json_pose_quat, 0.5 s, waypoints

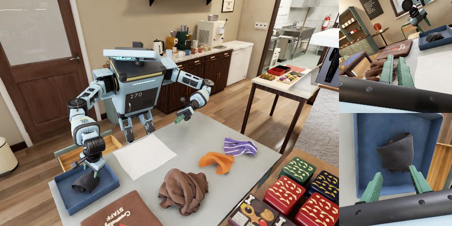R 562 -489 926, -31 -20 -93, -80 -48 36, 55. L 539 31 1030, 45 -89 -5, -72 -33 -61, 11. Base. Camera 1312 -495 1649, -73 45 -51, 52 85 0
{"right": {"position": [0.562, -0.489, 0.926], "rotation": [0.164, 0.856, -0.483, -0.087], "gripper": 0.055}, "left": {"position": [0.539, 0.031, 1.030], "rotation": [0.155, 0.461, -0.559, 0.671], "gripper": 0.011}, "base": [0.000, 0.000, 0.000]}

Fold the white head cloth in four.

{"right": {"position": [0.589, -0.380, 0.912], "rotation": [0.077, 0.814, -0.574, -0.042], "gripper": 0.045}}
